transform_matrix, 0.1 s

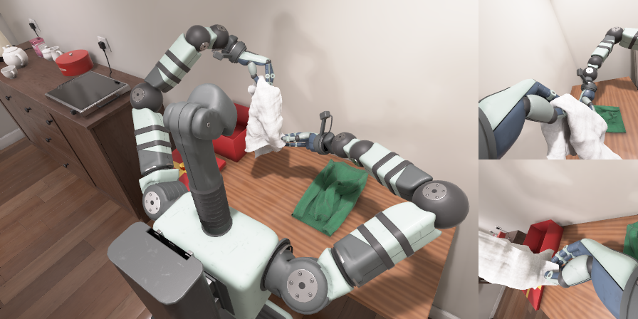R 458 64 235, -39 92 -9, 78 28 -55, 18, tips 13 24 105, 17 55 105, 4 55 105, -10 54 102. L 470 136 395, -22 -43 -88, -58 78 -24, 0, tips 12 -30 105, 18 -44 106, 2 -42 106, -11 -40 103. Base. Camera -204 -329 863, 54 50 -67, 59 -80 -11
right matrix: 0.484 0.782 -0.393 0.458 0.285 0.284 0.915 0.064 0.827 -0.555 -0.085 0.235; gripper: 0.018; thumb: 0.013 0.024 0.105; index: 0.017 0.055 0.105; middle: 0.004 0.055 0.105; ring: -0.010 0.054 0.102
left matrix: -0.786 -0.578 -0.221 0.470 -0.454 0.782 -0.428 0.136 0.420 -0.235 -0.877 0.395; gripper: 0.000; thumb: 0.012 -0.030 0.105; index: 0.018 -0.044 0.106; middle: 0.002 -0.042 0.106; ring: -0.011 -0.040 0.103
base: 0.000 0.000 0.000

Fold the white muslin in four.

right matrix: 0.484 0.782 -0.393 0.458 0.285 0.284 0.915 0.064 0.828 -0.555 -0.085 0.235; gripper: 0.009; thumb: 0.013 0.029 0.105; index: 0.017 0.050 0.105; middle: 0.004 0.050 0.105; ring: -0.010 0.048 0.102
left matrix: -0.785 -0.578 -0.221 0.470 -0.455 0.781 -0.428 0.136 0.420 -0.235 -0.876 0.395; thumb: 0.017 -0.064 0.088; index: 0.015 -0.023 0.095; middle: 0.004 -0.031 0.100; ring: -0.011 -0.039 0.102
